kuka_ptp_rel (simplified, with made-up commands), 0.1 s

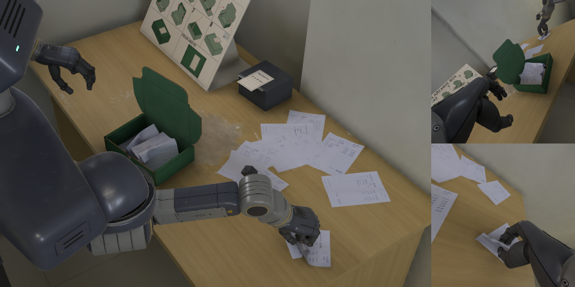R joints -53 44 90 106 -32 -67 -22, 483 -295 13, 0 1 -100, 89 -46 0, 0, tips 17 44 120, 23 58 123, 6 58 123, -10 43 56, -22 42 51. L joints 86 44 -48 92 88 -94 -57, 420 386 137, 22 -22 -95, -67 67 -31, 41, tips 15 -19 124, 23 -74 125, 6 -74 125, -10 -40 66, -21 -39 59. Torso joints 494. Base. Camera -251 -726 1060, 55 50 -67, 68 -73 0

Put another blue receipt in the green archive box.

R: SET_thumb({thumb_x 0.1, thumb_y 1.3, thumb_z 0.3})
R: SET_index({index_x 0.1, index_y -1.0, index_z 0.2})
L: GRIP(40.7)
